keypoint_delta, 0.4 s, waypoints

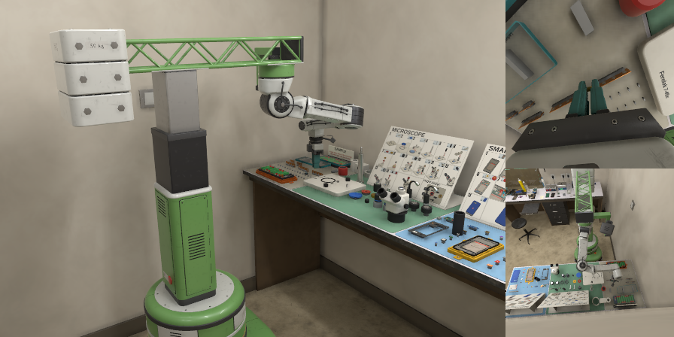R 311 627 2202, 0 100 0, 20 0 -98, 11. Base. Camera 671, -1 28 96, 100 3 0

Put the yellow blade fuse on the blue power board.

R379477414496500489502500513 B500500500
